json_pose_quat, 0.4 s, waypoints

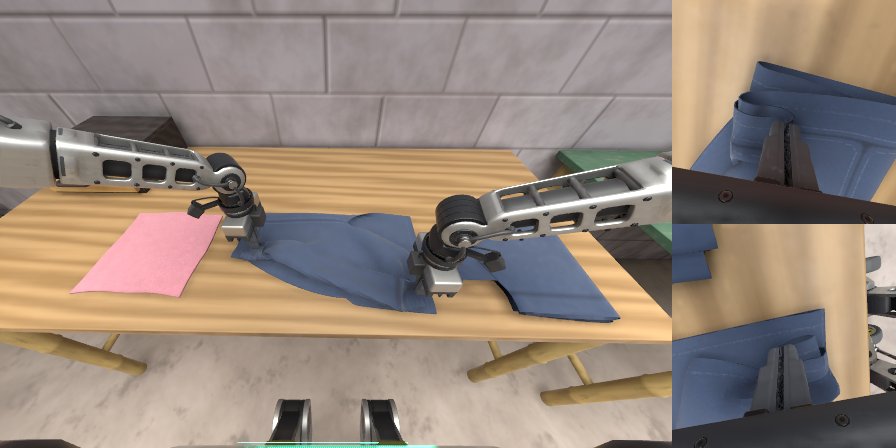R 339 -180 832, -1 0 -100, -100 1 1, 3. L 464 206 826, 0 0 -100, 100 -2 0, 3. Base. Head 0 48. Camera 119 0 1280, 67 0 -74, 0 -100 0
{"right": {"position": [0.339, -0.180, 0.832], "rotation": [0.003, 0.702, -0.712, -0.001], "gripper": 0.003}, "left": {"position": [0.464, 0.206, 0.826], "rotation": [0.001, 0.714, 0.700, -0.001], "gripper": 0.003}, "base": [0.000, 0.000, 0.000], "head": [0.001, 0.839]}

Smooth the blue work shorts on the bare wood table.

{"right": {"position": [0.341, -0.185, 0.873], "gripper": 0.002}, "left": {"position": [0.466, 0.217, 0.858], "gripper": 0.001}}
